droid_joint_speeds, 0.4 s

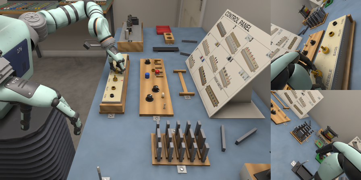R joints 58 140 -26 134 131 -58 52, 398 -329 196, -1 0 -100, 100 0 -1, 81, tips 13 -10 103, 18 89 104, 3 90 105. L joints 87 76 -67 132 86 -70 68, 471 131 38, 0 0 -100, -81 58 0, 5, tips 15 -27 90, 15 -51 92, 6 -38 52. Torso joints 152. Base. Camera 563 -573 457, -2 81 -59, 100 1 -1

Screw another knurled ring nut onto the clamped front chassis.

[0.02, 0.01, 0.00, 0.00, 0.02, -0.01, -0.01, 0.00, 0.000, 0.000, 0.000, 0.000, 0.000, 0.000, 0.000, 0.000, 0.000, -0.03, 0.08, 0.02, -0.17, 0.44, 0.41, -1.20, 1.00, 0.000, 0.000, 0.000, 0.000, 0.000, 0.000, 0.000, 0.000, 0.000, -0.003, 0.000, 0.000, 0.000]
